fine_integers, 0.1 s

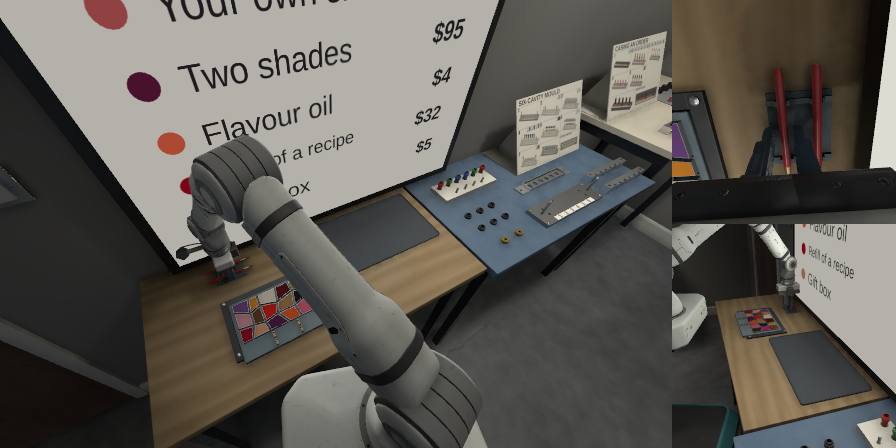R 525 372 21, -1 0 -100, 95 32 0, 20. Base. Camera 1 137 774, 66 -11 -74, -17 -99 0
52544,37209,2118,-18342,-25427,14,1970,0,0,0

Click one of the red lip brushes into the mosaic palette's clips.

52547,37217,2190,-18387,-25490,-44,0,6,4,0
